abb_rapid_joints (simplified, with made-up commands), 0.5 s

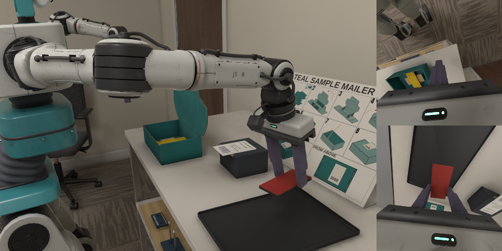R joints 101 74 -110 76 96 -65 -4, 517 -549 101, 27 1 -96, -8 100 -1, 54. L joints 116 52 -115 118 104 -76 41, 396 206 161, 0 -7 -100, 34 94 -6, 0. Torso joints 360. Base. Camera -4 -996 462, 47 82 -33, 86 -51 -5
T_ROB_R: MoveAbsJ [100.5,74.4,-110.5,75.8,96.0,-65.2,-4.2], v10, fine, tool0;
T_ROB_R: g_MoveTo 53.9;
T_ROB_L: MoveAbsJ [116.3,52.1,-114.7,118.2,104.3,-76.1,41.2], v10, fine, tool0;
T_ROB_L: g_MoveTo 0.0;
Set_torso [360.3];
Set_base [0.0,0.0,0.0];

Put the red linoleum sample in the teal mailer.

T_ROB_R: MoveAbsJ [105.8,77.7,-111.7,101.5,86.4,-69.0,23.1], v300, fine, tool0;
T_ROB_R: g_MoveTo 43.9;
T_ROB_L: MoveAbsJ [116.4,52.1,-114.7,118.3,104.3,-76.2,41.2], v10, fine, tool0;
